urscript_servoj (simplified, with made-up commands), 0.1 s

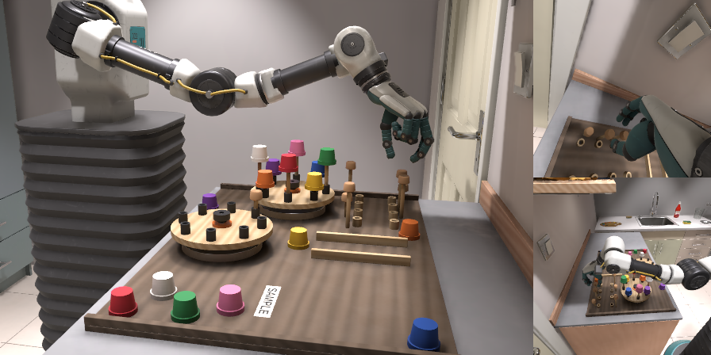R joints 64 -3 48 -15 -76 21, 721 -237 128, 0 0 -100, 94 -34 0, 32, tips 15 23 125, 23 70 126, 7 70 125, -10 40 66, -21 39 59. Torso joints 365. Base. Camera 664 -1267 350, -19 95 -26, 98 20 0
servoj([1.1196, -0.0517, 0.8439, -0.2644, -1.3298, 0.3669])
rq_move(170)
set_thumb([0.015, 0.023, 0.125])
set_index([0.023, 0.070, 0.126])
set_middle([0.007, 0.070, 0.125])
set_ring([-0.010, 0.040, 0.066])
set_little([-0.021, 0.039, 0.059])
set_torso([0.365])
set_base([0.000, 0.000, 0.0000])

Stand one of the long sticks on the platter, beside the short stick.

servoj([1.0980, -0.0537, 0.8338, -0.2727, -1.3036, 0.3840])
set_middle([0.007, 0.071, 0.125])
